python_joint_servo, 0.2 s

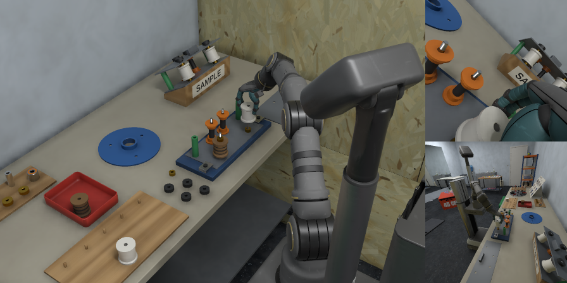R joints 50 40 -1 62 30 52 -55, 482 -398 109, -1 0 -100, 99 -17 0, 35, tips 13 14 104, 20 62 105, 5 63 105. Torso joints 479. Base. Camera -225 753 1012, 47 -64 -61, -81 -58 -2
arm.servo_j([0.878, 0.692, -0.020, 1.090, 0.531, 0.916, -0.951])
arm.gripper.move(0.035)
arm.move_thumb(0.013, 0.014, 0.104)
arm.move_index(0.020, 0.062, 0.105)
arm.move_middle(0.005, 0.063, 0.105)
torso.move(0.479)
base.move(0.000, 0.000, 0.000)

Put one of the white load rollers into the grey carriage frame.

arm.servo_j([0.888, 0.717, 0.002, 1.165, 0.555, 0.825, -1.008])
arm.gripper.move(0.020)
arm.move_thumb(0.013, 0.024, 0.102)
arm.move_index(0.019, 0.056, 0.104)
arm.move_middle(0.005, 0.058, 0.104)
